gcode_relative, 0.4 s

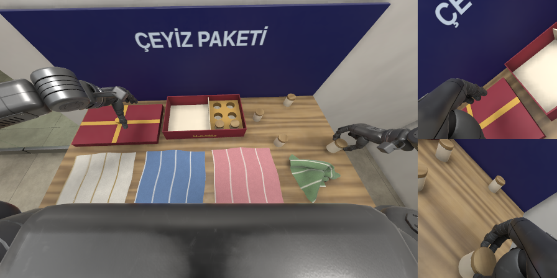R 341 -571 84, 0 0 -100, 97 26 0, 37, tips 15 19 124, 24 72 125, 6 72 126, -10 41 56, -22 42 51. L 400 291 213, 0 0 -100, -100 0 0, 96, tips 15 12 123, 21 -106 124, 4 -106 125, -13 -107 122, -28 -104 102. Base. Head 0 60. Camera 63 -2 613, 49 0 -87, 0 -100 0

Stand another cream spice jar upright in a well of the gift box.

T1 G91 G1 X6.5 Y14.9 Z52.9 A-0.1 B0.0 C1.2 S22.8
T1 M100 (thumb) 0.0 1.0 -0.5
T1 M100 (ring) -0.1 2.1 -1.1
T2 G91 G1 X-0.4 Y0.0 Z0.2
